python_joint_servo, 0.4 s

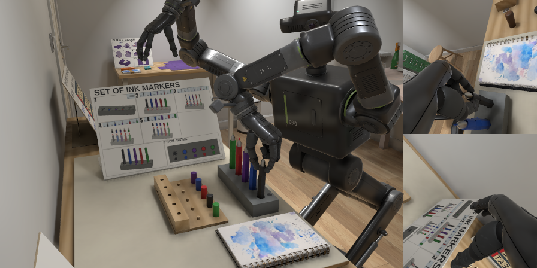R joints 141 62 -74 97 -87 107 -145, 450 -339 372, 0 0 -100, 100 0 0, 96, tips 15 -12 123, 21 106 124, 4 106 125, -13 107 122, -28 104 102. L joints 148 9 -129 100 131 -99 173, 428 129 138, 0 0 -100, 35 -94 0, 4, tips 15 -33 124, 16 -61 125, 6 -44 73, -10 -40 65, -22 -39 59. Torso joints 151. Base. Camera 1026 709 536, -54 -77 -35, -81 58 -2
right.servo_j([2.463, 1.085, -1.296, 1.695, -1.518, 1.867, -2.523])
right.gripper.move(0.096)
right.move_thumb(0.015, -0.012, 0.123)
right.move_index(0.021, 0.106, 0.124)
right.move_middle(0.004, 0.106, 0.125)
right.move_ring(-0.013, 0.107, 0.122)
right.move_little(-0.028, 0.104, 0.102)
left.servo_j([2.589, 0.165, -2.260, 1.745, 2.292, -1.725, 3.019])
left.gripper.move(0.004)
left.move_thumb(0.015, -0.033, 0.124)
left.move_index(0.016, -0.061, 0.125)
left.move_middle(0.006, -0.044, 0.073)
left.move_ring(-0.010, -0.040, 0.065)
left.move_little(-0.022, -0.039, 0.059)
torso.move(0.151)
base.move(0.000, 0.000, 0.000)

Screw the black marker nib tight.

right.servo_j([2.471, 1.082, -1.293, 1.689, -1.517, 1.874, -2.523])
left.servo_j([2.624, 0.177, -2.234, 1.827, 2.191, -1.690, 2.881])
left.gripper.move(0.000)
left.move_thumb(0.016, -0.045, 0.121)
left.move_index(0.017, -0.050, 0.122)
left.move_middle(0.006, -0.044, 0.069)
left.move_ring(-0.010, -0.040, 0.061)
left.move_little(-0.020, -0.040, 0.055)
torso.move(0.149)
